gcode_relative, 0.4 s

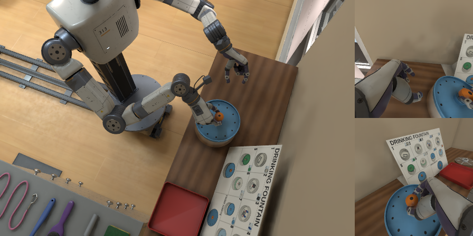R 640 58 148, 38 52 -77, 80 -60 -2, 18, tips 15 24 124, 16 69 125, 6 45 63, -10 42 56, -22 42 51. L 593 225 172, 43 -51 -74, -77 -64 0, 31, tips 15 -15 124, 15 -78 125, 7 -43 75, -10 -40 66, -22 -39 59. Base. Camera 800 -304 1177, -26 22 -94, 73 69 -4

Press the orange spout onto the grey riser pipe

T1 G91 G1 X-0.1 Y0.0 Z-0.9 A0.0 B0.0 C0.0 S2.9
T1 M100 (thumb) 1.7 0.3 -0.9
T2 G91 G1 X0.0 Y0.0 Z0.0 A0.0 B0.0 C0.0 S30.9
